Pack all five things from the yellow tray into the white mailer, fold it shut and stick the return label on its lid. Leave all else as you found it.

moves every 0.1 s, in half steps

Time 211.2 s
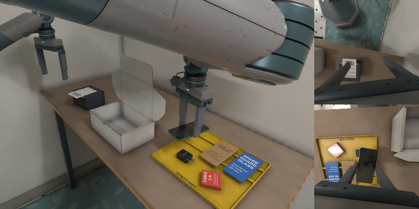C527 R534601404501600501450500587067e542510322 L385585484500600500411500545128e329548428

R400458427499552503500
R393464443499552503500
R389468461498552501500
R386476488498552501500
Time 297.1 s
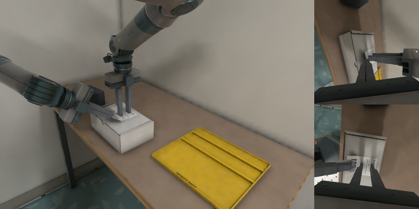C527 R474603433500600500574501567027e514492373 L464599423560559555543419540000e350549427

hold
hold
hold
L499492498502500499518
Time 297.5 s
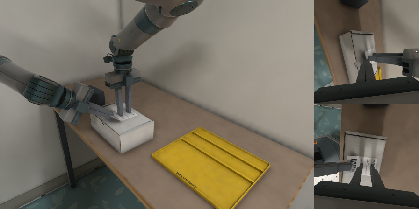C527 R474603433499600500574501567027e514492373 L464599423559559555544419540000e350549427

L499488498
hold
L494492494
L483486486
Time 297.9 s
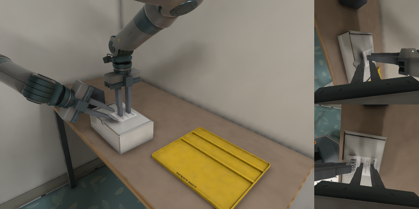C527 R474603433500600500574500567027e514492373 L463597423560558555543419539018e350548427

L471478482498500501540
L455470489497500502540
R499504498 L439468506494500506532
R494490494e499484503 L425472537491500509500e433452544
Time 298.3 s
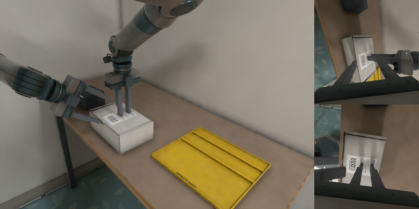C527 R474603433500600500574500567027e514492373 L456593422559561554545420541081e346547429

R489476488 L415478566489500513500
R472474474501500497500 L413480585487500514500
R459480463504500495500 L408482590485500515500
R460502461504500495500 L407482593485500515500
